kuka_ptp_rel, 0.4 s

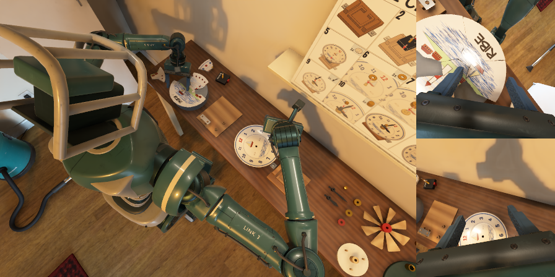R joints 107 98 -102 133 -104 58 24, 413 -346 204, 61 17 -77, 27 -96 0, 83. L joints 77 34 -89 89 -80 94 -101, 417 142 61, -39 -6 -92, -39 91 10, 84. Torso joints 375. Base. Camera 15 -349 906, 28 25 -93, 54 -84 -6

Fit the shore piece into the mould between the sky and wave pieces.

R: PTP_REL {A1 0.02, A2 -0.03, A3 0.02, A4 0.04, A5 -0.02, A6 0.05, A7 0.06}
L: PTP_REL {A1 4.86, A2 5.09, A3 2.69, A4 3.47, A5 2.62, A6 4.57, A7 2.90}
L: GRIP(84.1)
